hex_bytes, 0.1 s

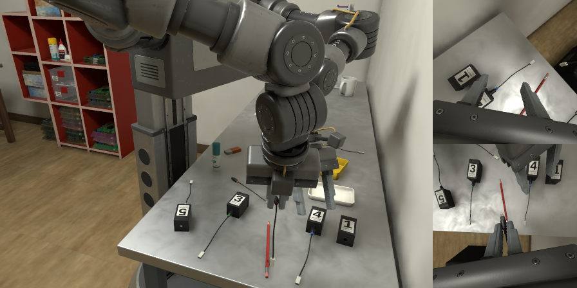R 109 340 479, 4 94 34, 99 0 -12, 9. L 212 409 557, 14 87 -48, -96 0 -28, 60. Base. Camera 512, 0 43 90, 100 0 0

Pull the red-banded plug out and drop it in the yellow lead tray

800800800800800800FFF8008008008008008007527E3800839
